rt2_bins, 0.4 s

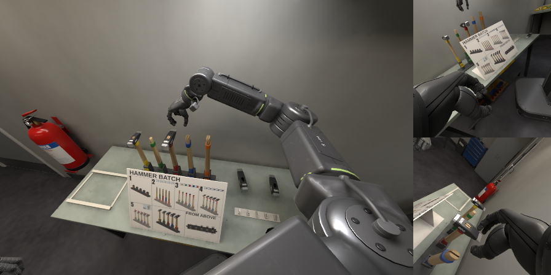R 575 -112 415, 2 -2 -100, 62 79 -1, 32, tips 13 17 105, 20 61 106, 6 62 105, -8 34 55, -17 33 50. L 344 448 232, -34 -19 -92, -57 82 4, 23, tips 13 -21 105, 20 -58 105, 5 -57 105, -8 -34 55, -18 -33 49. Base. Head -25 44. Camera 134 -21 762, 65 -31 -70, -43 -90 1

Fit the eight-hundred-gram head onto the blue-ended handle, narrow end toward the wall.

0 126 123 128 129 128 128 154 128 128 128 128 128 128 128 128 128 128 128 128 128 128 128 126 124 131 129 128 128 181 128 128 128 128 128 128 128 128 128 128 128 128 128 128 128 87 70 97 128 128
